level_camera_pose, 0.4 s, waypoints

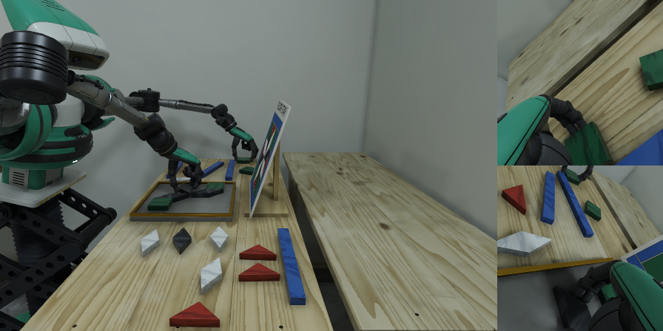R -192 323 908, 1 100 0, 73 0 69, 43, tips 14 18 124, 24 76 125, 6 76 125, -10 42 57, -22 41 53. L -18 336 1306, 0 100 -1, -100 0 10, 49, tips 15 -15 124, 24 -79 125, 7 -79 125, -10 -40 61, -21 -39 55. Base. Camera 1155, 0 27 96, 100 0 0
R452581477501600500573500569043t500500500i500500500m500500500r500500500l500500500 L495584577500600499400500510049t500500500i500500500m500500500r500500500l500500500 B500500500

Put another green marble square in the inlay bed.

R452578477501600500573500569045t501499500i500501500m500501500r500498508l501498506 L495581576500600499400500510034t501486498i499508499m500508498r500499497l500499497
